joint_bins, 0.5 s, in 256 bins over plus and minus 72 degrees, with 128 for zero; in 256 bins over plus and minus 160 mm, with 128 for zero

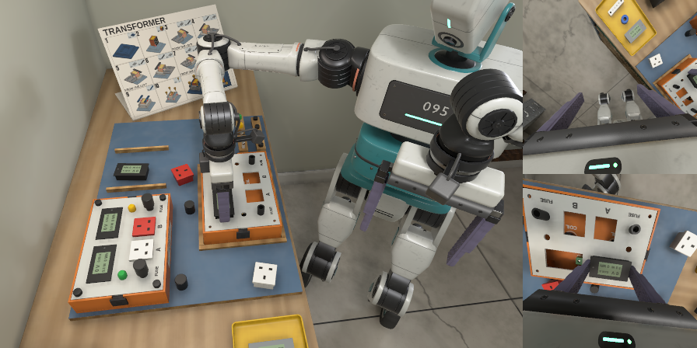R joints 64 80 -62 118 -93 94 -88, 369 -378 80, 0 0 -100, 82 57 0, 88. L joints 119 13 -92 80 -62 99 -111, 440 22 293, 0 0 -100, 0 -100 0, 128. Torso joints 319. Base. Camera 846 -59 771, -63 -29 -72, -45 89 4

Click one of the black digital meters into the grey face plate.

128 128 128 128 128 128 128 198 128 128 128 128 128 128 128 255 128 128 128 128
